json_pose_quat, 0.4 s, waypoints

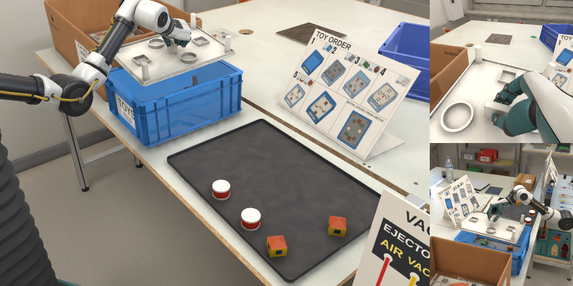R 718 -203 268, 29 52 -81, 92 -39 8, 9, tips 15 34 124, 24 58 126, 6 58 125, -10 43 56, -22 42 51. Base. Camera -231 -1023 746, 67 46 -58, 56 -83 -1
{"arm": {"position": [0.718, -0.203, 0.268], "rotation": [0.139, -0.787, -0.533, -0.278], "gripper": 0.009, "thumb": [0.015, 0.034, 0.124], "index": [0.024, 0.058, 0.126], "middle": [0.006, 0.058, 0.125], "ring": [-0.010, 0.043, 0.056], "little": [-0.022, 0.042, 0.051]}, "base": [0.000, 0.000, 0.000]}

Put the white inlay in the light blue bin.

{"arm": {"position": [0.718, -0.203, 0.256], "rotation": [0.140, -0.785, -0.533, -0.282], "gripper": 0.000, "thumb": [0.018, 0.052, 0.118], "index": [0.022, 0.048, 0.122], "middle": [0.006, 0.050, 0.121]}}
